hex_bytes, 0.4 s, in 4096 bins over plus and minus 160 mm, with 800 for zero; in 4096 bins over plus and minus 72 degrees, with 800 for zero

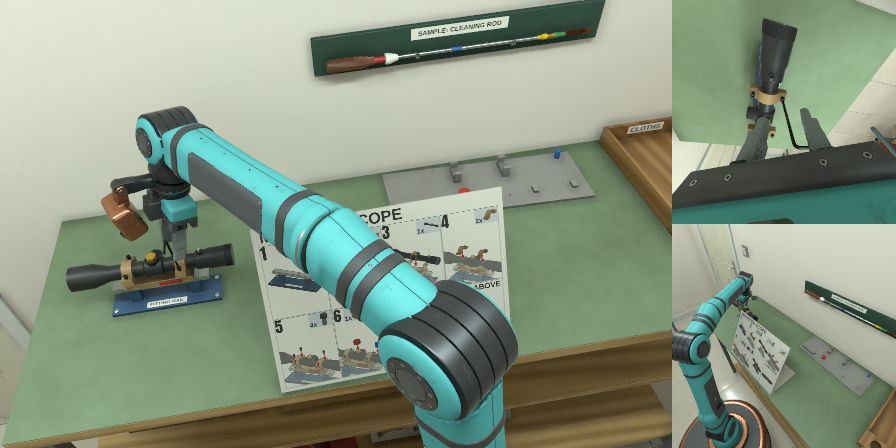R -347 738 683, -21 96 -16, 58 -1 -82, 45. Base. Camera 1757, -5 72 70, 100 7 0

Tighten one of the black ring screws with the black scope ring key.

7D58267AE77087756A97A800800800
